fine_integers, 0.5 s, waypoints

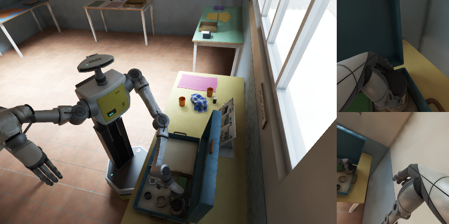R 439 -513 652, 0 0 -100, 100 0 0, 104, tips 9 -10 133, 25 112 135, 7 113 135, -11 113 131. L 788 -167 99, 20 -43 -88, -90 -43 1, 60, tips 12 -13 134, 25 -88 136, 7 -91 135, -11 -84 132. Base. Camera 1061 -474 1326, -48 51 -71, 76 64 -5
43861,-51317,65189,-22188,-22200,-2,10370,876,-998,13307,2490,11226,13492,653,11268,13534,-1138,11309,13134,78786,-16716,9923,23790,-14944,5996,5982,1243,-1319,13418,2507,-8787,13556,674,-9054,13541,-1093,-8449,13161,0,0,0

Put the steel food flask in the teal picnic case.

43879,-51314,65192,-22197,-22211,-3,10370,877,-993,13308,2491,11221,13493,655,11266,13535,-1140,11305,13136,78774,-16710,9777,23793,-14937,5985,6350,1237,-1178,13415,2526,-8990,13574,679,-9297,13540,-1102,-8705,13149,11,12,-1
